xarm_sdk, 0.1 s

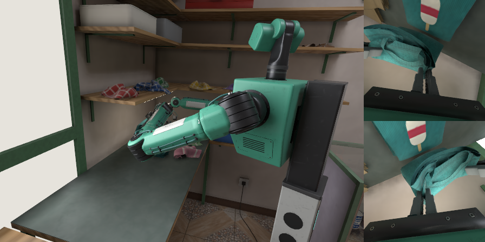R 826 -31 995, 52 58 -62, -50 80 33, 6. L 764 81 992, 77 11 -63, -40 85 -34, 6. Base. Camera -196 840 1387, 62 -73 -28, -75 -66 5
right.set_servo_cartesian([826.0, -31.4, 995.4, 152.0, 45.0, -168.8])
right.set_gripper_position(46)
left.set_servo_cartesian([764.2, 80.8, 992.0, -151.6, 44.6, -134.2])
left.set_gripper_position(46)
base.move(0.0, 0.0, 0.0)

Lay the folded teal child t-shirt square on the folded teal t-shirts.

right.set_servo_cartesian([820.4, -31.0, 995.1, 152.0, 45.1, -168.8])
right.set_gripper_position(40)
left.set_servo_cartesian([758.5, 81.2, 991.7, -151.6, 44.6, -134.2])
left.set_gripper_position(42)
base.move(-0.1, 0.0, 0.0)
